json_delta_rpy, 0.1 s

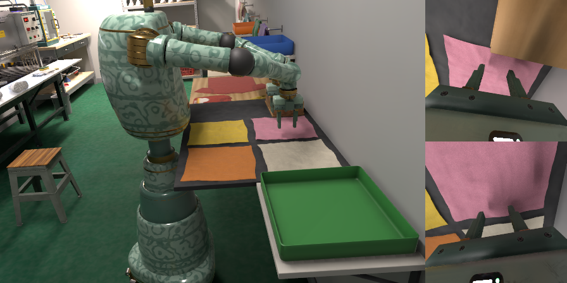R 545 -96 55, -1 0 -100, 100 0 -1, 51. L 550 89 56, 0 0 -100, 100 -1 0, 50. Base. Camera 259 -1357 583, -1 91 -42, 100 -2 -7

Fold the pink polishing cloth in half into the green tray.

{"right": {"position": {"x": -0.9, "y": -0.2, "z": -5.3}}, "left": {"position": {"x": -0.2, "y": 0.1, "z": -5.8}}}
